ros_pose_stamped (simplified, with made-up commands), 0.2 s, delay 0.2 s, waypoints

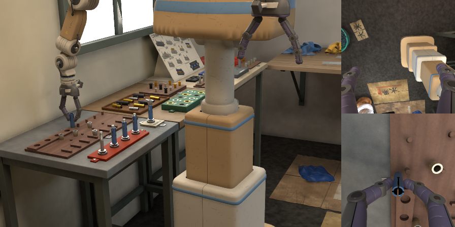R 43 -661 42, 0 0 -100, -8 100 0, 15, tips 0 -16 146, 0 16 147. L 294 284 415, 0 0 -100, 0 -100 0, 126, tips 0 75 146, 0 -74 147. Base. Camera 1383 713 641, -79 -53 -30, -54 84 -3
right_pose: {position: {x: 0.0428, y: -0.6609, z: 0.0420}, orientation: {x: -0.039, y: 0.999, z: -0.001, w: 0.000}}
right_gripper: {position: 0.0149}
right_thumb: {thumb_x: 0.0000, thumb_y: -0.0159, thumb_z: 0.1458}
right_index: {index_x: 0.0000, index_y: 0.0155, index_z: 0.1468}
left_pose: {position: {x: 0.2937, y: 0.2843, z: 0.4148}, orientation: {x: -1.000, y: 0.000, z: 0.001, w: 0.000}}
left_gripper: {position: 0.1261}
left_thumb: {thumb_x: 0.0000, thumb_y: 0.0746, thumb_z: 0.1460}
left_index: {index_x: 0.0000, index_y: -0.0740, index_z: 0.1466}
base: {forward: 0.0000, left: 0.0000, turn_left: 0.000}

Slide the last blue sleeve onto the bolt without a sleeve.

right_pose: {position: {x: 0.0473, y: -0.6538, z: 0.0638}, orientation: {x: -0.039, y: 0.999, z: 0.001, w: 0.000}}
right_gripper: {position: 0.0000}
right_thumb: {thumb_x: 0.0000, thumb_y: -0.0057, thumb_z: 0.1417}
right_index: {index_x: 0.0000, index_y: 0.0001, index_z: 0.1405}
left_pose: {position: {x: 0.2935, y: 0.2847, z: 0.4147}, orientation: {x: -1.000, y: 0.000, z: 0.000, w: 0.000}}
base: {forward: 0.0001, left: -0.0001, turn_left: 0.001}
